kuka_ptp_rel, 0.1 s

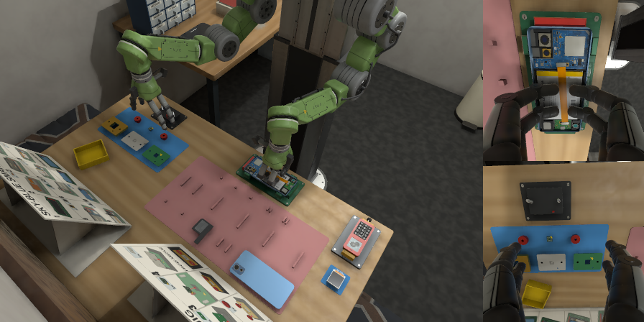R joints 14 -30 76 68 115 154 11, 425 -285 106, 0 0 -100, 0 100 0, 126, tips 18 -74 147, 18 74 147, -18 74 147, -18 -74 147. L joints -10 -52 68 87 47 -129 56, 329 155 21, -1 0 -100, -100 1 1, 13, tips 18 15 130, 18 -14 131, -18 -14 130, -18 14 131. Torso joints 693. Base. Camera 894 444 889, -50 -37 -79, -61 79 1

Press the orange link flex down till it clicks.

L: GRIP(9.0)
L: SET_thumb({thumb_x 0.0, thumb_y -3.2, thumb_z -0.9})
L: SET_index({index_x 0.0, index_y 3.7, index_z 0.4})
L: SET_middle({middle_x 0.0, middle_y 3.1, middle_z 0.0})
L: SET_ring({ring_x 0.0, ring_y -3.2, ring_z 0.1})
